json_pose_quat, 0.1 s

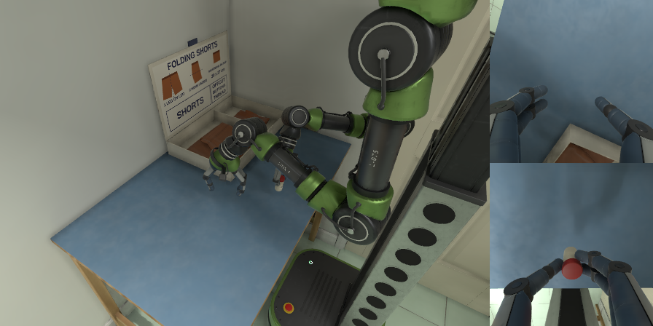R 322 22 108, 4 -3 -100, 13 -99 4, 18, tips 0 -19 145, 12 13 146, -12 17 147. L 428 210 161, 0 1 -100, 91 42 0, 70, tips 0 45 146, 12 -43 147, -12 -43 147. Base. Camera 46 737 822, 39 -66 -65, -85 -52 2
{"right": {"position": [0.322, 0.022, 0.108], "rotation": [0.019, 0.998, 0.064, 0.018], "gripper": 0.018, "thumb": [0.000, -0.019, 0.145], "index": [0.012, 0.013, 0.146], "middle": [-0.012, 0.017, 0.147]}, "left": {"position": [0.428, 0.210, 0.161], "rotation": [0.003, -0.536, -0.844, -0.002], "gripper": 0.070, "thumb": [0.000, 0.045, 0.146], "index": [0.012, -0.043, 0.147], "middle": [-0.012, -0.043, 0.147]}, "base": [0.000, 0.000, 0.000]}

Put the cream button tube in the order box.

{"right": {"position": [0.340, -0.011, 0.122], "rotation": [0.021, 0.998, 0.055, 0.032], "gripper": 0.003, "thumb": [0.000, -0.011, 0.143], "index": [0.012, 0.010, 0.145], "middle": [-0.012, 0.007, 0.144]}, "left": {"index": [0.012, -0.044, 0.146]}}
